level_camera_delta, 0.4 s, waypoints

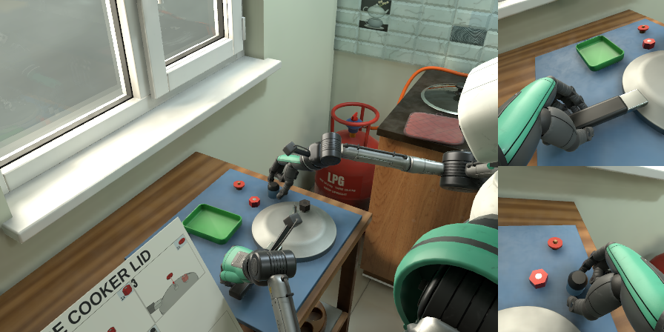R 52 781 1038, -39 91 -12, -39 -4 92, 25, tips 15 19 124, 15 74 125, 6 44 72, -10 41 63, -22 40 57. L -15 774 725, 19 91 36, 84 4 -55, 26, tips 15 -25 124, 21 -66 125, 4 -66 125, -12 -66 122, -28 -65 109. Base. Camera 819, -1 56 83, 100 3 0

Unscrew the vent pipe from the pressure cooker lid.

R507427473494529483505t500496500i500503500m500500502r500500502l500500502 L500500500500500500485t501469489i500516495m500509496r501504499l501502499 B500500500
